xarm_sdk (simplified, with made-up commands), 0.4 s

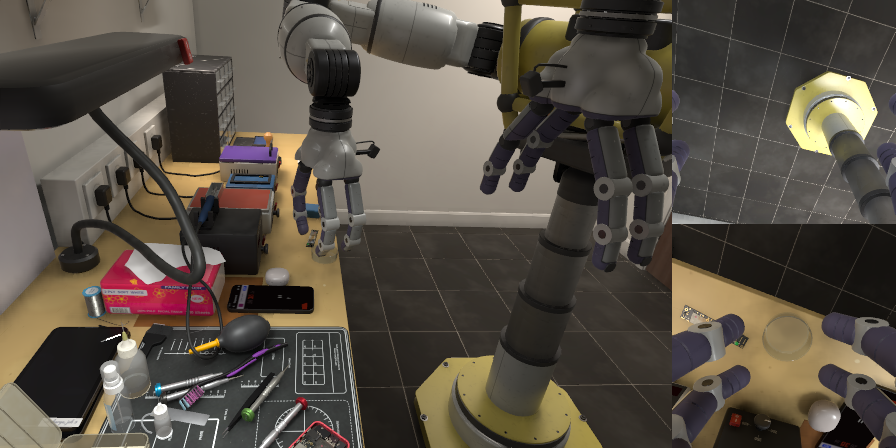R 624 -212 61, 0 0 -100, 14 99 0, 75, tips 29 -51 235, 29 50 234, -29 50 234, -29 -50 234. L 492 195 264, 0 0 -100, -26 -96 0, 202, tips 29 117 235, 29 -117 234, -29 -117 234, -29 117 234. Camera 1090 491 521, -51 -73 -46, -83 55 6
right.set_servo_cartesian([623.8, -212.5, 60.5, 179.9, 0.2, 172.2])
right.set_gripper_position(318)
right.move_thumb(29.5, -51.0, 234.9)
right.move_index(29.5, 50.1, 234.5)
right.move_middle(-29.5, 50.1, 234.5)
right.move_ring(-29.5, -50.1, 234.5)
left.set_servo_cartesian([492.3, 194.7, 263.7, 180.0, 0.0, -15.2])
left.set_gripper_position(850)
left.move_thumb(29.5, 116.9, 234.5)
left.move_index(29.5, -116.9, 234.5)
left.move_middle(-29.5, -116.9, 234.5)
left.move_ring(-29.5, 116.9, 234.5)

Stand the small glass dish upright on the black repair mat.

right.set_servo_cartesian([623.9, -211.1, 46.2, 179.8, 0.3, 172.2])
right.set_gripper_position(255)
right.move_thumb(29.5, -43.9, 234.4)
right.move_index(29.5, 43.3, 234.0)
right.move_middle(-29.5, 43.3, 234.0)
right.move_ring(-29.5, -43.3, 234.0)
left.set_servo_cartesian([492.4, 194.6, 263.4, 180.0, 0.0, -15.2])
